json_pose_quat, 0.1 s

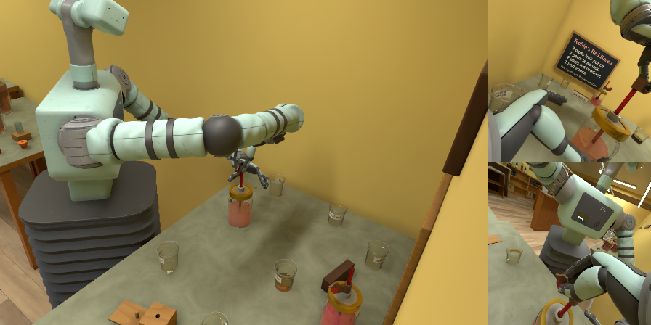R 417 -132 219, -23 -24 -94, -88 46 10, 0, tips 13 33 104, 20 45 105, 6 45 105. L 467 -34 97, -37 -90 -23, -92 39 0, 81, tips 13 20 98, 17 -97 101, 4 -100 99. Camera 240 -990 759, 19 84 -51, 98 -19 5
{"right": {"position": [0.417, -0.132, 0.219], "rotation": [0.164, 0.519, -0.838, 0.039], "gripper": 0.000, "thumb": [0.013, 0.033, 0.104], "index": [0.020, 0.045, 0.105], "middle": [0.006, 0.045, 0.105]}, "left": {"position": [0.467, -0.034, 0.097], "rotation": [0.514, 0.434, -0.655, 0.344], "gripper": 0.081, "thumb": [0.013, 0.020, 0.098], "index": [0.017, -0.097, 0.101], "middle": [0.004, -0.100, 0.099]}}

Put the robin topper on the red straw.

{"right": {"thumb": [0.015, 0.046, 0.099], "index": [0.019, 0.039, 0.102], "middle": [0.005, 0.039, 0.102]}, "left": {"index": [0.018, -0.099, 0.098], "middle": [0.004, -0.100, 0.100]}}
